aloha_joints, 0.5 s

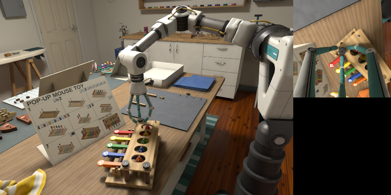R joints 109 27 -124 88 -73 65 121, 550 -73 110, -1 0 -100, -37 93 0, 36, tips 0 -24 199, 21 12 199, -21 13 199. Torso joints 336. Base. Camera 313 690 612, 23 -87 -44, -97 -23 -4
[1.901, 0.470, -2.164, 1.540, -1.277, 1.136, 2.115, 0.20, 0.000, -0.024, 0.199, 0.021, 0.012, 0.199, -0.021, 0.013, 0.199, 0.336, 0.000, 0.000, 0.000]

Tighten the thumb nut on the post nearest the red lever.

[1.836, 0.502, -2.058, 1.543, -1.358, 1.207, 0.793, 0.21, 0.000, -0.024, 0.199, 0.021, 0.013, 0.199, -0.022, 0.013, 0.199, 0.336, 0.000, 0.000, 0.000]
